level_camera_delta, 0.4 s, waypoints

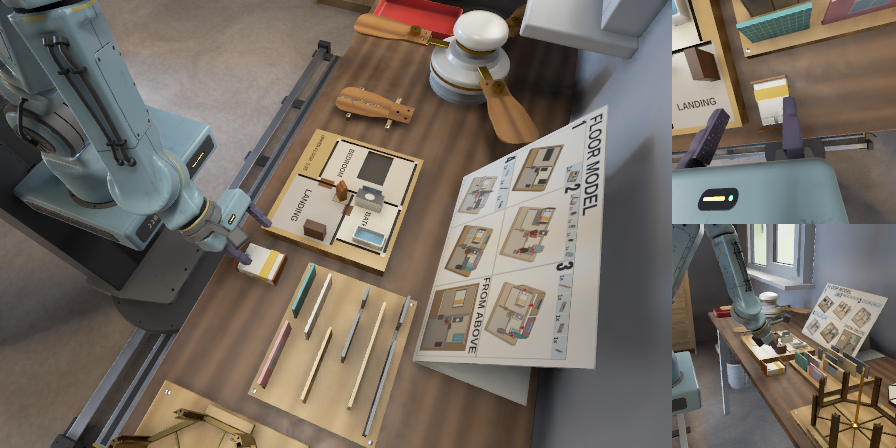R -151 582 273, 52 83 -19, -36 1 -93, 66. Base. Camera 688, 0 87 50, 100 0 0

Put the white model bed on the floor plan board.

R498573499500500500500 B500500500
